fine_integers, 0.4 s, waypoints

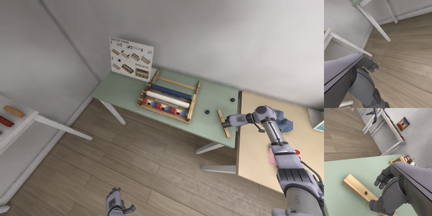R 408 -521 852, 20 -1 -98, 6 100 1, 35, tips 15 22 124, 23 72 125, 5 72 125, -11 40 66, -27 37 59. L 84 265 753, -25 5 -97, -87 -45 20, 96, tips 15 12 123, 26 -105 124, 5 -106 125, -16 -106 122, -40 -102 103. Base. Camera 224 -10 1597, 47 -7 -88, -16 -99 0
40765,-52104,85158,871,29426,11,3536,1494,2169,12392,2272,7184,12511,500,7225,12473,-1133,4027,6572,-2701,3743,5946,8447,26510,75289,25789,-15908,-3769,9600,1502,1199,12308,2592,-10542,12444,500,-10619,12530,-1612,-10637,12167,-3972,-10203,10318,0,0,0

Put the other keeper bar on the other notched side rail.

40744,-52092,81699,878,29459,-48,3667,1494,2069,12392,2270,7212,12516,500,7222,12477,-1150,4025,6582,-2723,3732,5946,8424,26519,75289,25791,-15907,-3778,9600,1500,1195,12310,2592,-10540,12445,500,-10616,12531,-1612,-10637,12167,-3972,-10201,10319,3,-4,0
